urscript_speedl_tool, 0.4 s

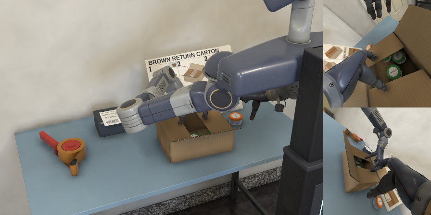R 277 867 1444, -36 88 30, -86 -44 25, 92, tips 15 -7 125, 24 101 125, 6 101 125, -10 41 66, -22 39 60. L 103 943 1515, 0 100 0, -93 0 -37, 94, tips 15 8 124, 24 -101 125, 7 -101 125, -10 -40 66, -22 -39 59. Base. Camera 1053, -1 51 86, 100 2 0

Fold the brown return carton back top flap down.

speedl(in_tool([0.225, -0.016, -0.018, -0.07, 0.03, 0.37]), a=5) # right
rq_move(9) # right
set_thumb([0.000, 0.000, 0.000]) # right
set_index([0.000, 0.000, 0.000]) # right
set_middle([0.000, 0.000, 0.000]) # right
set_ring([0.000, 0.000, 0.000]) # right
set_little([0.000, 0.000, 0.000]) # right
speedl(in_tool([-0.001, 0.001, 0.001, 0.00, 0.00, 0.00]), a=5) # left
rq_move(16) # left
set_thumb([0.000, -0.003, -0.002]) # left
set_index([0.000, 0.000, 0.000]) # left
set_middle([0.002, 0.003, -0.001]) # left
set_ring([0.000, 0.000, 0.000]) # left
set_little([0.000, 0.000, 0.000]) # left
set_base([0.000, 0.000, 0.000])
